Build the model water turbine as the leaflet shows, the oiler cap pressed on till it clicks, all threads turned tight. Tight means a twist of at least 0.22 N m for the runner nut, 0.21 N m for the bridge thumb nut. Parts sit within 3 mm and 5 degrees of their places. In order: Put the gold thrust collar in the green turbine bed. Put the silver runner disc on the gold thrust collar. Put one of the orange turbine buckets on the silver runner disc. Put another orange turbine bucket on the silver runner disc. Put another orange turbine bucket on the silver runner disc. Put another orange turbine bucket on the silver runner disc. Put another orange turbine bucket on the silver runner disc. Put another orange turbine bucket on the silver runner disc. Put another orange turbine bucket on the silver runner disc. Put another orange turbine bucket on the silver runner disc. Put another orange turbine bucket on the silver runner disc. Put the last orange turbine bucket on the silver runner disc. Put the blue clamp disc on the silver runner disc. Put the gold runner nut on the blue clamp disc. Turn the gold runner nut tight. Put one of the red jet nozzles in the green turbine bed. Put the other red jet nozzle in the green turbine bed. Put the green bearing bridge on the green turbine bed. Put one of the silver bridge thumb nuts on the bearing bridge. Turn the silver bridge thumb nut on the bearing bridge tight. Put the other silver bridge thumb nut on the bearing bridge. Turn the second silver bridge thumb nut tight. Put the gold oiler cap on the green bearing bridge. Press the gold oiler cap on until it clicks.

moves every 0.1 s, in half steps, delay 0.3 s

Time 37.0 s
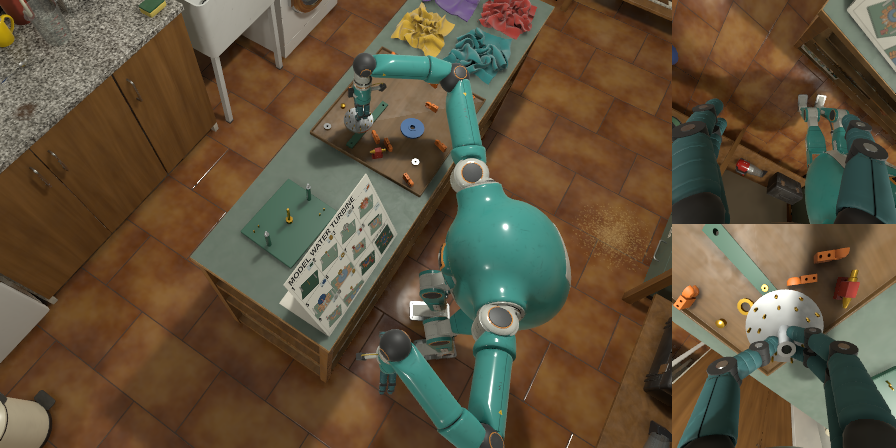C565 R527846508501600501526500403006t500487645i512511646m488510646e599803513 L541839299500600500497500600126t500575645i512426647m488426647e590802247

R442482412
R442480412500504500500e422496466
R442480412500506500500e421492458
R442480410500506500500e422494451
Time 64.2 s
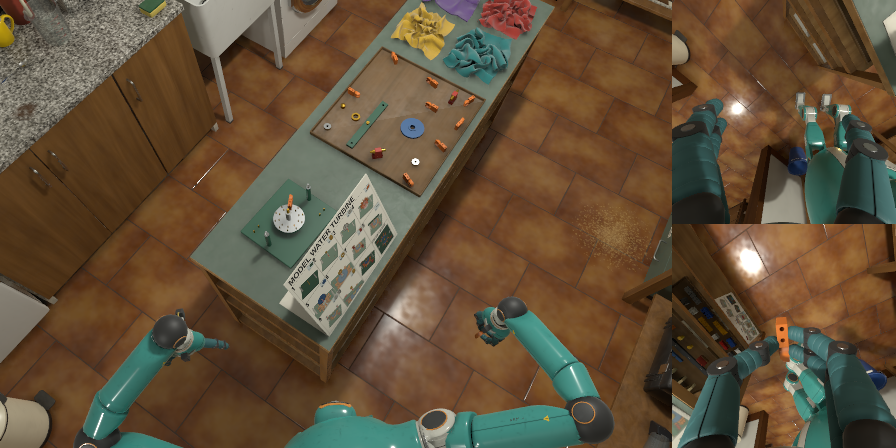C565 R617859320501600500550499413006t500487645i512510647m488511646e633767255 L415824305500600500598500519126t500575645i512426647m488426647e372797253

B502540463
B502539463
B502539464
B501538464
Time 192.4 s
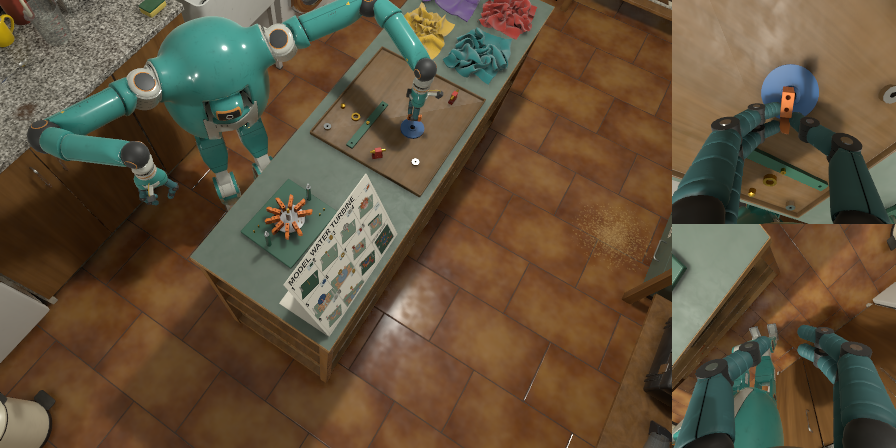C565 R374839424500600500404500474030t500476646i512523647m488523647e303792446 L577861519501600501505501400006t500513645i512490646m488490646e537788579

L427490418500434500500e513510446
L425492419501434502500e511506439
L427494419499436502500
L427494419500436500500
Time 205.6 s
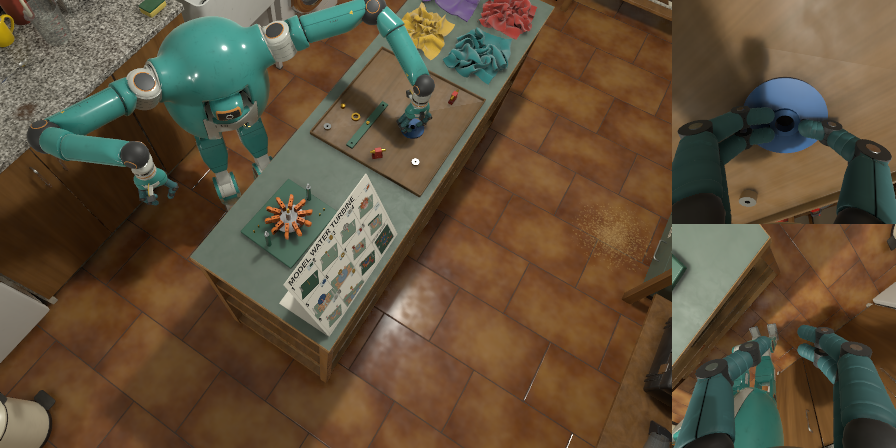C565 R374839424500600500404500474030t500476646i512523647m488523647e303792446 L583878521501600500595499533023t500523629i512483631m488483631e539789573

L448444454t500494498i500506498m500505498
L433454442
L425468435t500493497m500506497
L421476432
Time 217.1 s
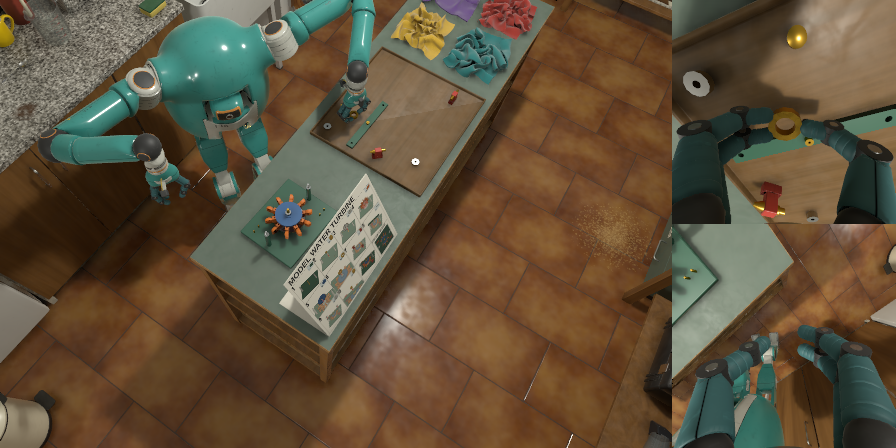C565 R390832422505599487407500464030t500476646i512523647m488523647e318794435 L525869524501600500583499556025t500525629i512482630m488482630e531790593

R589536554467492485500e585514470 L450472409500506500500
R588540556467494483500e599518472 L450474409500508500500
R586542555469494483500e613526475 L452476410499510502500e497464391
R584544557469494483500e627518485 L452474410498510501500e488464393
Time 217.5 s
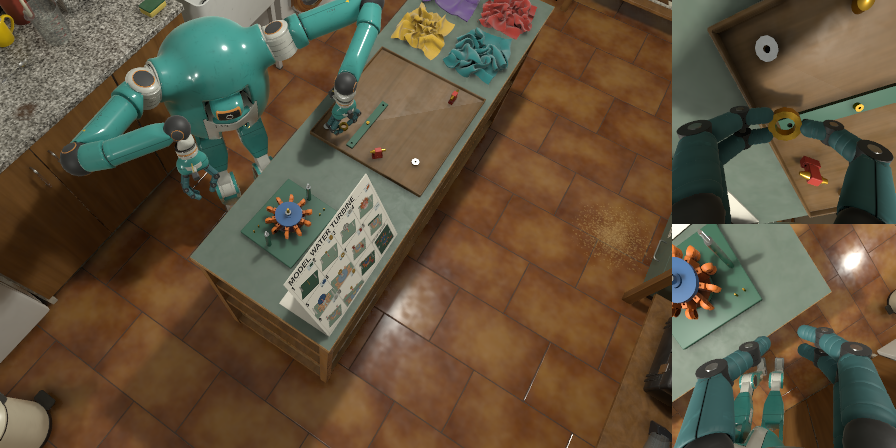C565 R412836430516592465410499457030t500476646i512523647m488523647e335797428 L514862504501600500584499554025t500525629i512482630m488482630e538783569

R584540557467496483500e632490502 L452472410498508499500e475468402
R586542557469494483500e643476517 L452474412500508500500
R586544551472494482500e642470533 L452474410500508500500
R579548538473496484500e631472543 L452476412498506501500
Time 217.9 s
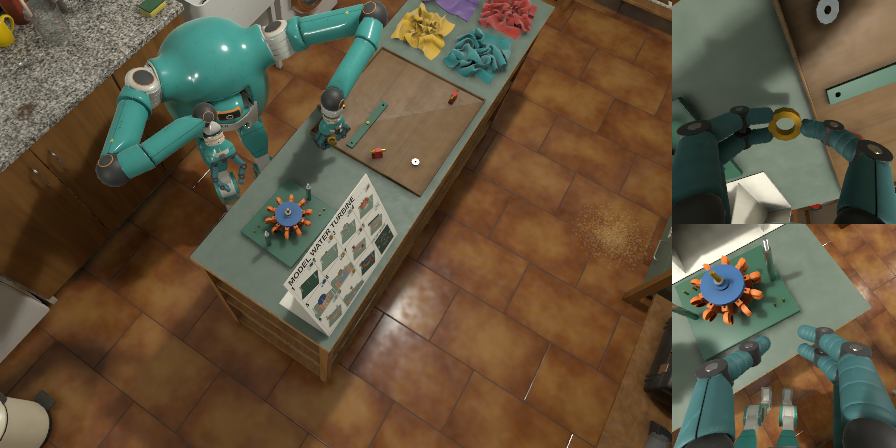C565 R431845442529578445412500453030t500476646i512523647m488523647e363799425 L504857484501600500588499548025t500525629i512482630m488482630e535776545

R565544512480496488500e595472541 L450474409
R549540489490496493500e552478529 L450476409
R529532477497498497500e520492512 L449484407500496500500
R516520480 L447492406498492499500
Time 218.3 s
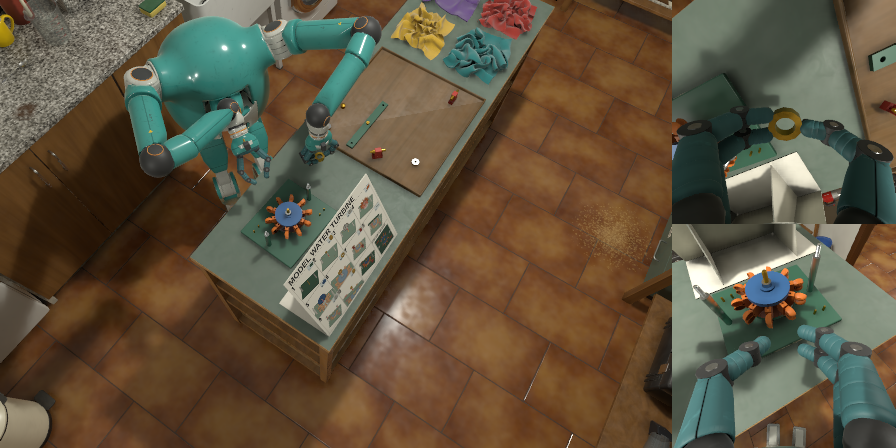C565 R449855451540560431413499450030t500476646i512523647m488523647e390793433 L493851464501600500590500544025t500525629i512482630m488482630e527772524

R507510490 L449502409498490499500
R501502496 L451502407498488499500
R500500500 L452508412498486499500
L456516419498486499500
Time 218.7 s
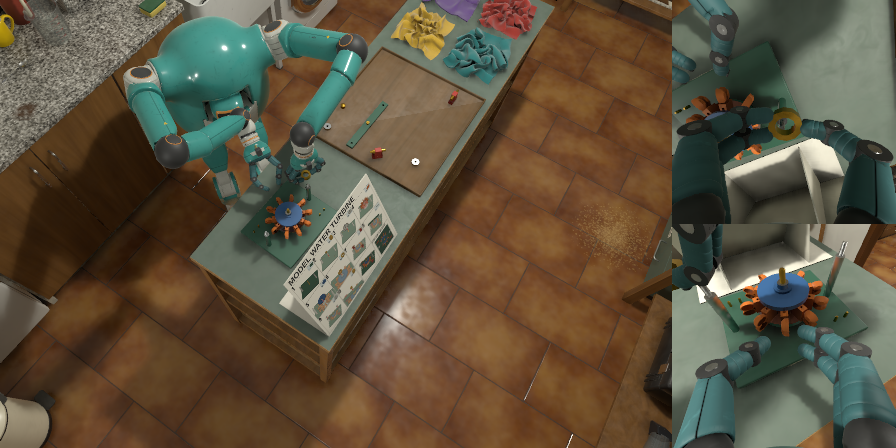C565 R455861447541558429414500449030t500476646i512523647m488523647e393792435 L482848443501600500588500547025t500525629i512482630m488482630e515774505

L469532441498490499500
L482544466498494499500
L494542484
L499530496
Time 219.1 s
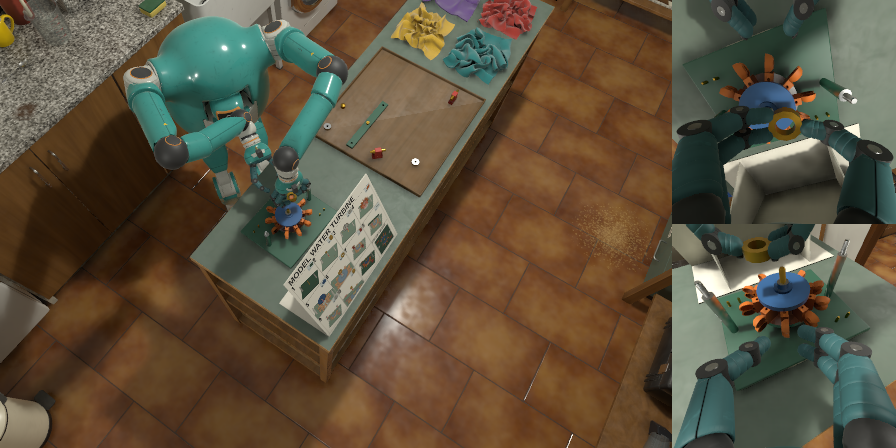C565 R456861447542558430414500449030t500476646i512523647m488523647e393792434 L472851425501600500583499556025t500525629i512482630m488482630e501780491

L500516500
hold
hold
hold
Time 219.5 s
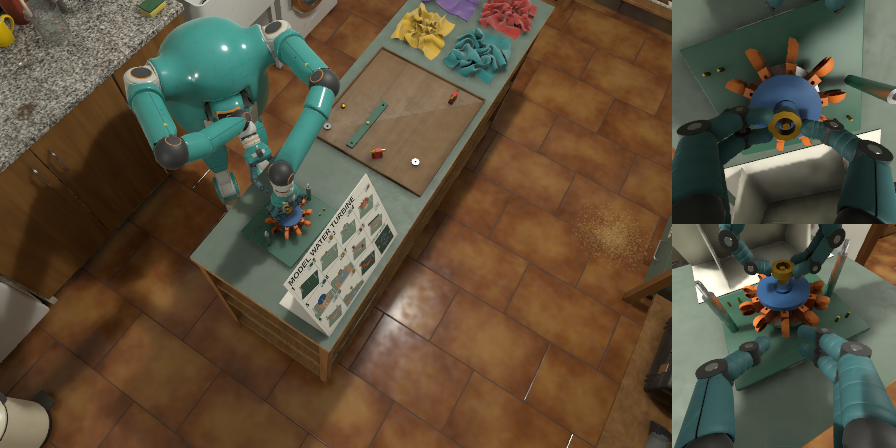C565 R456861447542558430414500449030t500476646i512523647m488523647e392792434 L470859422501600499582499557025t500525629i512482630m488482630e499784489

hold
R505512489 L502504499501500504500
R511524476 L502510499500500506500
R514528471 L502516499501500504500
R516524473 L500514500
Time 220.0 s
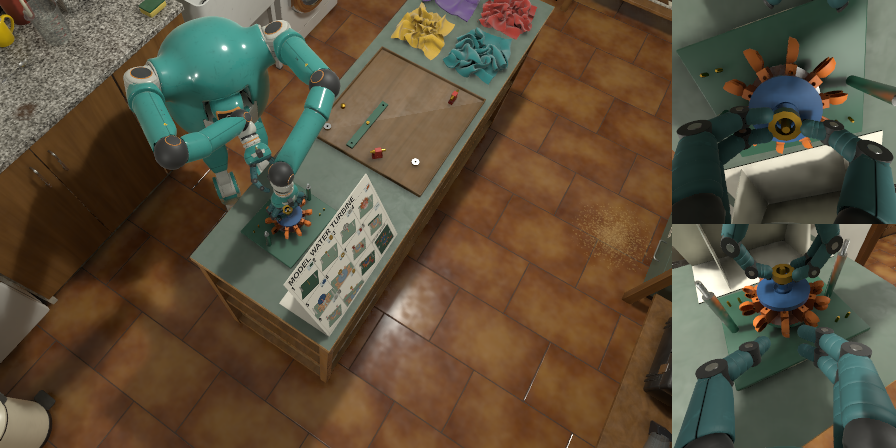C565 R456862446542558430414500449030t500476646i512523647m488523647e392793434 L470860422500600499582500557025t500525629i512482630m488482630e500784489

R515522475 L500508500
R513518477
R508510486 L500500500
hold
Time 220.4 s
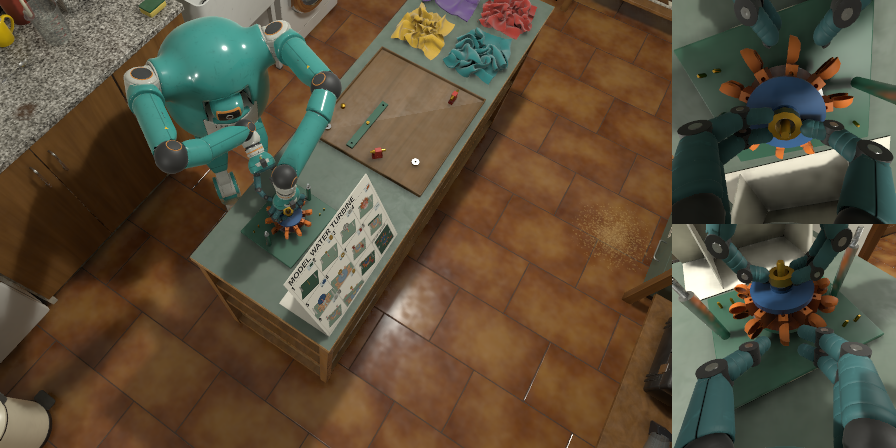C565 R459868440541558430414500449030t500476646i512523647m488523647e391797433 L470862422498600500582502557025t500525629i512482630m488482630e500786488

hold
R500500500t500505500i500494500m500495500 L500500500500502500500t500494499i500506497
Rm500494500 L500500500500504500500t500492498i500508496m500506498
Rt500506500i500494500m500494500 L500500500500506500500
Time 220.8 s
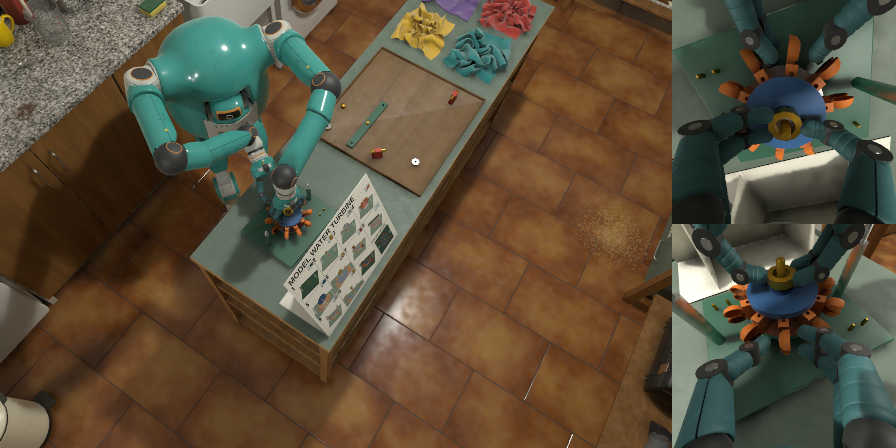C565 R460869439542558430414500449030t500476646i512523647m488523647e391797433 L470862422498600500582502557025t500525629i512482630m488482630e500786488

Rt500506500i500493500m500494500 L500500500500506500500m500507498
Rt500505500i500494500m500494500 L500500500500508500500
Rt500505500i500493500m500494500 L500500500500514500500
Rt500506500i500493500m500494500 L500500500502528501500
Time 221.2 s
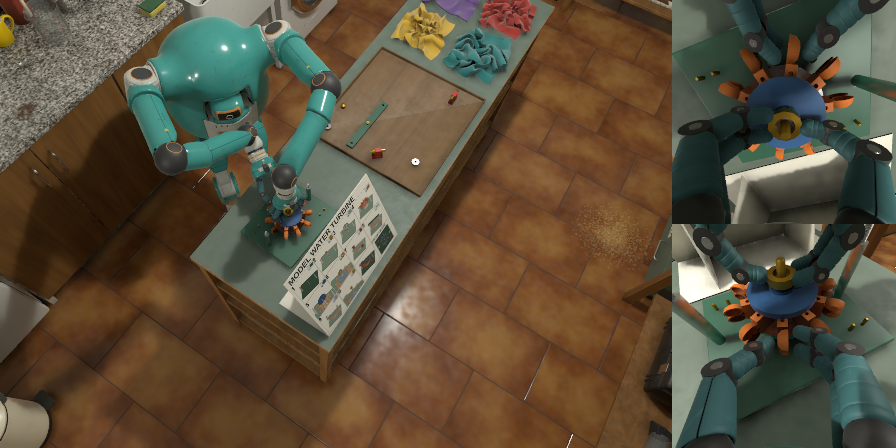C565 R460869439542558430414500449016t500483646i512516647m488517647e391797433 L470862422498600500584501554025t500524629i512482631m488482630e500786488

Rt500501500i500493500m500494500 L500500500501546502500
Rt500502499i500497499m500498499 L498502499499570502500
Rt500507497i500494497m500496498 L499500502500592500500
Rt500514494i500492495m500494496 L499500502500600500500
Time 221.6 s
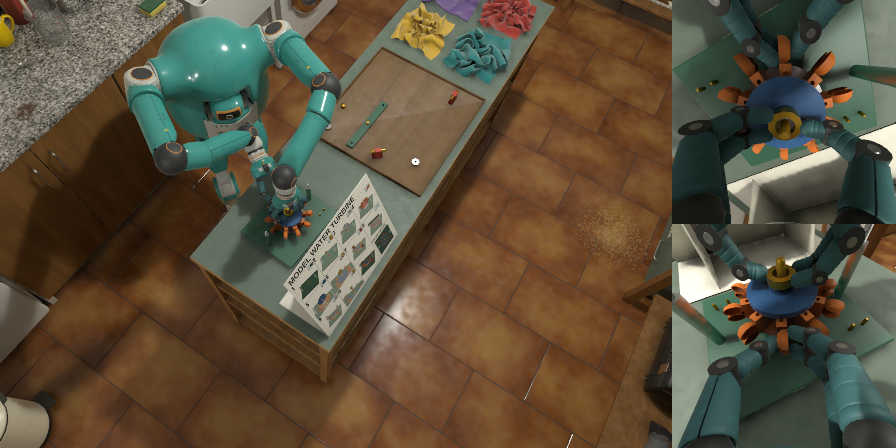C565 R460869439542558430414500449008t500486647i512511648m488511648e391797433 L470862422498600501594502535025t500524629i512482631m488482630e501787488

Rt500516493i500489495m500491496 L498502499500602500500
L499502502500602500500e501506498
Rt500514494 L499500502500602500500
L502500501500600500500
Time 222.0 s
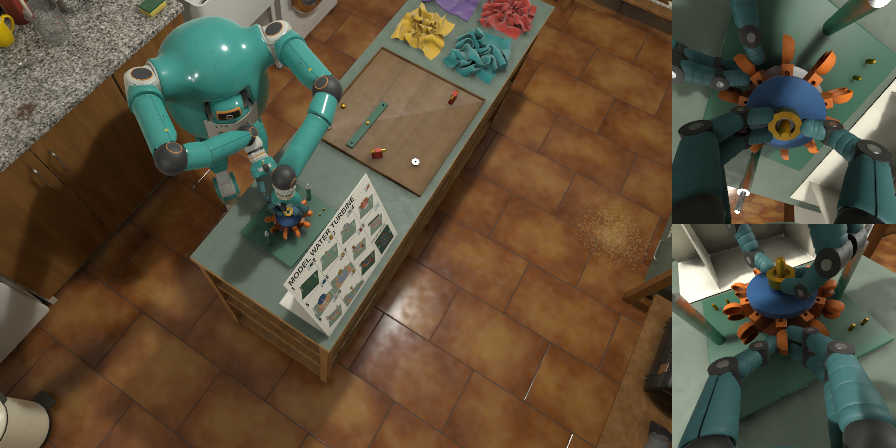C565 R460869438542558430414500449006t500487646i512510647m488510646e391797433 L470862422499600501593501464025t500524629i512482631m488482631e502790488

L502500501500602500500
L500502500500602500500
L499502502500602500500
L502502501500602500500
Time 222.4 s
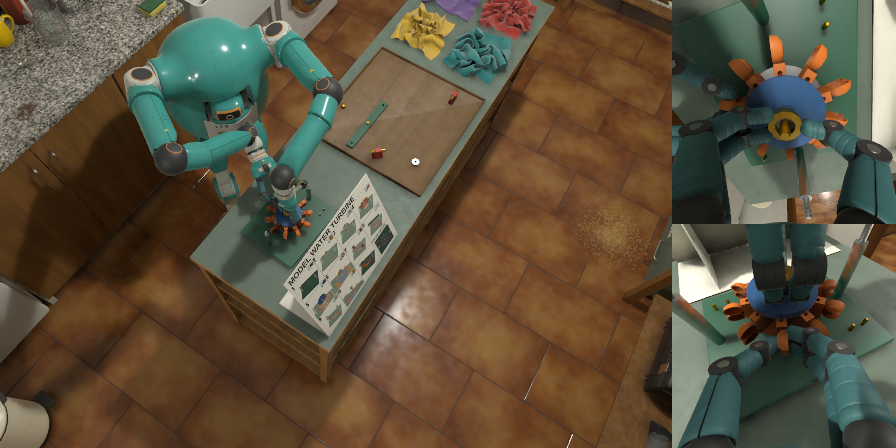C565 R460869438542558430414500449006t500487646i512510647m488510646e391798433 L470862422500600501541501409025t500524630i512482631m488482631e502792488

L502500501500602500500
L502500501500602500500
L502500501500602500500e502502501
L502500501500602500500
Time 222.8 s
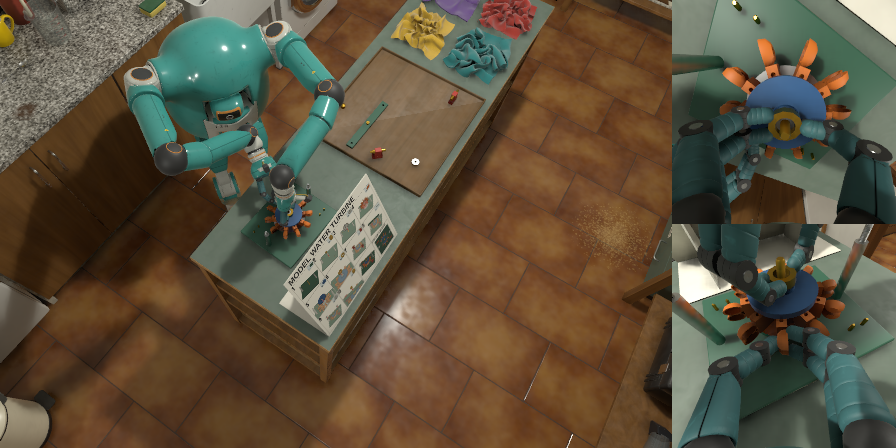C565 R460869438542558430414500449006t500487646i512510647m488510646e391798433 L470862422501600501466501406025t500524630i512483631m488482631e503794488

L500500500500602500500
L500500500500602500500
L501500498500602500500
L501502498498602499500
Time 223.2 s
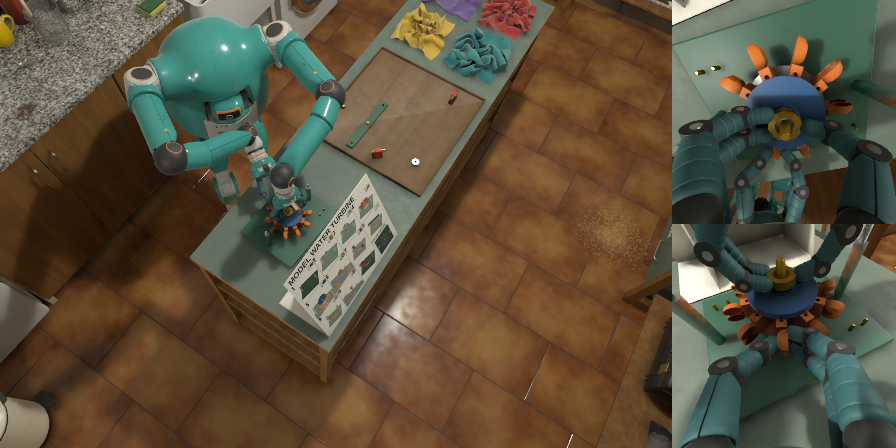C565 R460869438542558430414500449006t500487646i512510647m488510646e391797433 L471862422501600500410501456025t500524630i512483631m488482631e504795488

L501500498498602499500
L501500498500600500500
L501500498500600500500
L500500500500602500500e502500501
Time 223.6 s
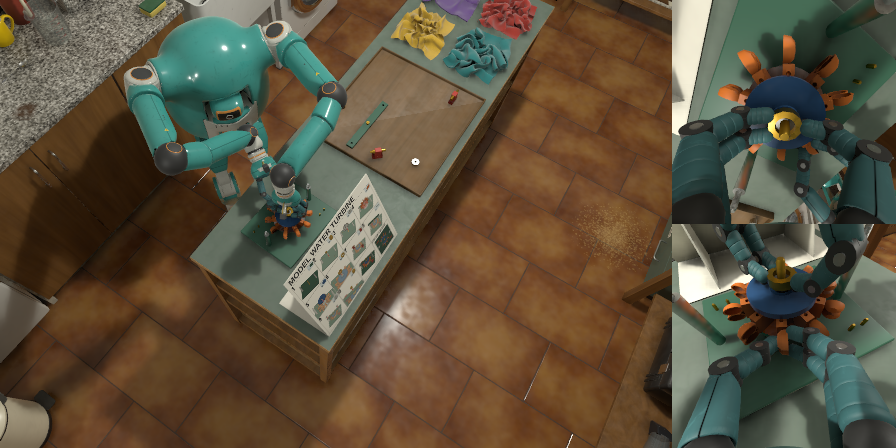C565 R460869439542558430414500449006t500487646i512510647m488510646e391798433 L471863422501600498405501531024t500524629i512483631m488482631e505798489

L500500500500604500500
L501500498500602500500
L501500498500596500500
L498500499500580500500
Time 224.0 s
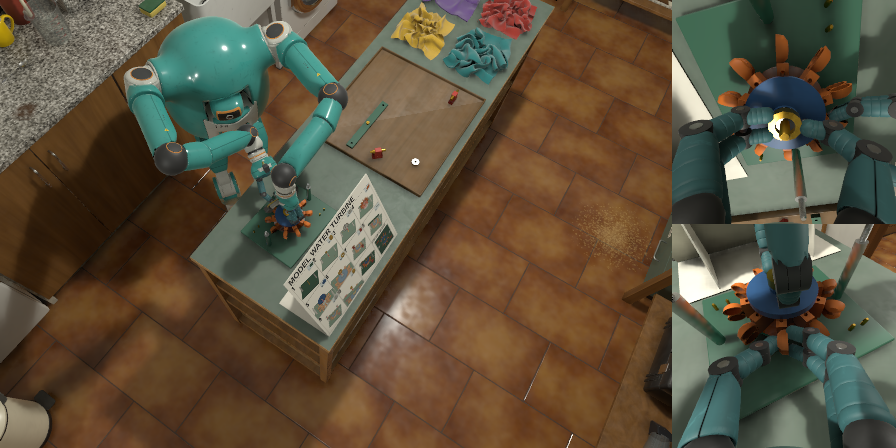C565 R460869438542558430414500449006t500487646i512510647m488510646e391798433 L471863422499600498454501589024t500524629i512483631m488482631e506799489

L498500499498560499500
L500500500498532499500
L500500500500510500500
hold
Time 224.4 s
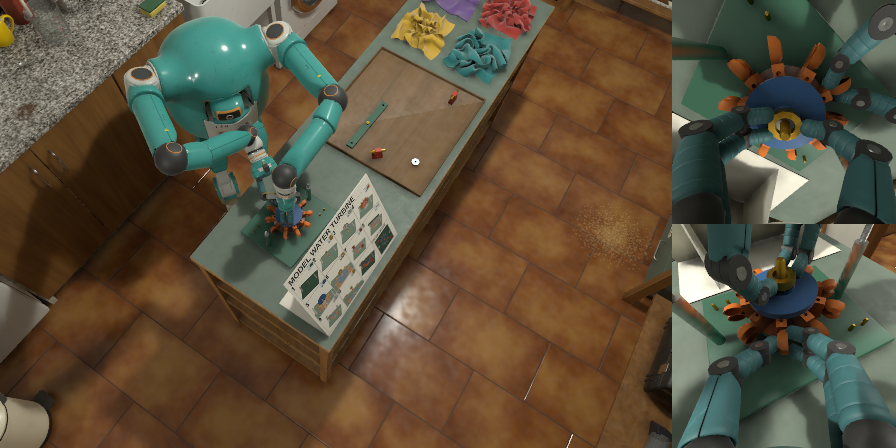C565 R460869438542558430414500449006t500487646i512510647m488510646e391798433 L471863422499600498512502599024t500524630i512483631m488482631e506800489

hold
L500500500500498500500t500494498i500506496m500505498
L500500500500494500500t500498500i500502499m500502500
L499498502500490500500t500501500i500499500m500499500
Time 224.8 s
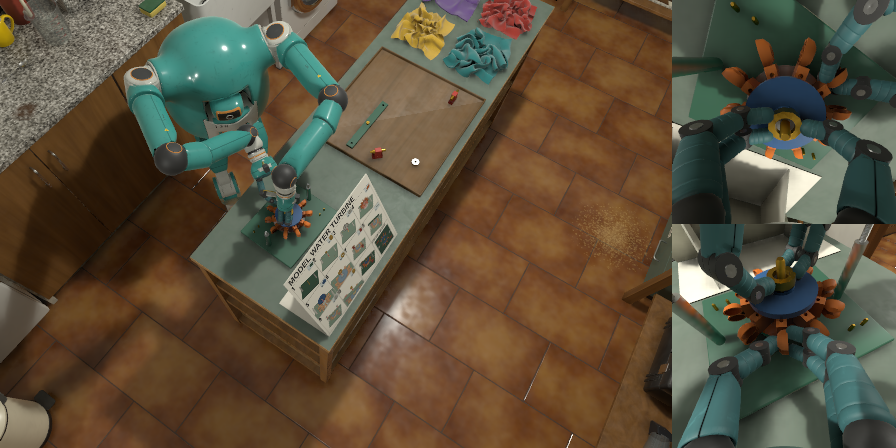C565 R460869438542558430414500449006t500487646i512510647m488510646e391798433 L471863422499600499516501599024t500524630i512483631m488482631e506800489

L499498502501484498500t500502500i500498500m500498500
L499498502502470499500t500503500i500497500m500497500
L499500502502454501500t500505500i500496500m500496500
L499500502500430500500t500502499i500494499m500494499
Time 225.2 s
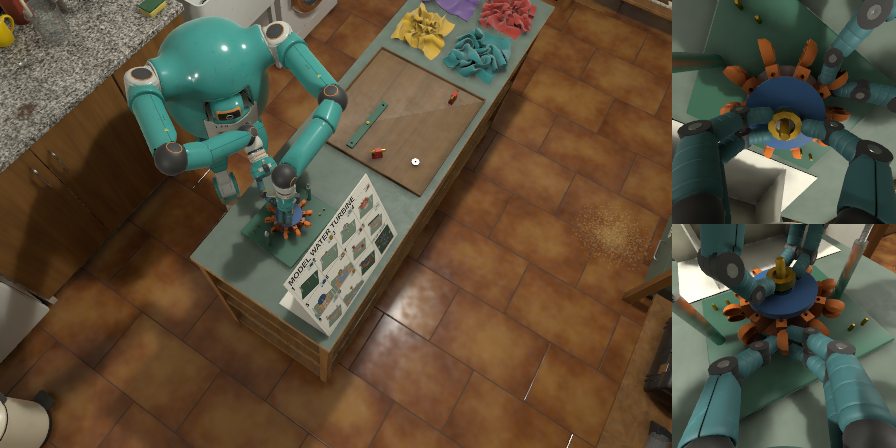C565 R460869438542558430414500449006t500487646i512510647m488510646e391798433 L471862422500600499509501600028t500526630i512481631m488481631e506800488

L500500500500408500500t500499500m500495499
L500500500500398500500i500497500m500497500e498488501
L500500500500398500500t500498500
L500498500500398500500
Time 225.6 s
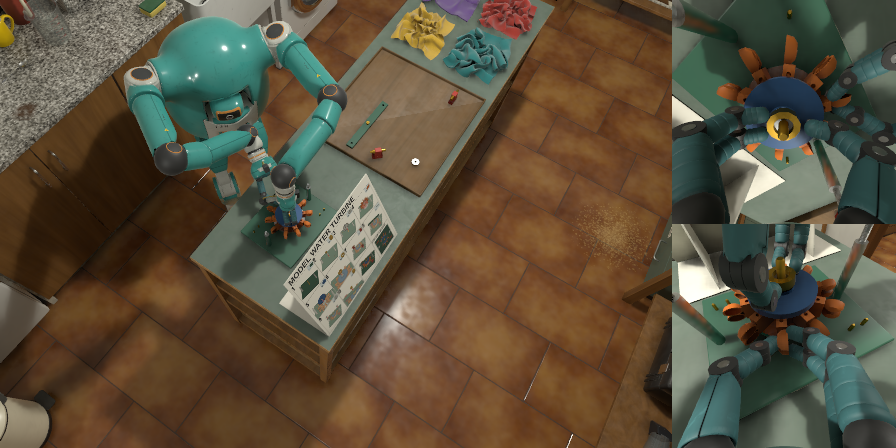C565 R460869439542558430414500449006t500487646i512510647m488510646e391798433 L471862422500600500459500591036t500529629i512476630m488475631e505799488

L500502500500398500500m500501500
L500500500500396500500
L500500500500396500500
L500500500500398500500
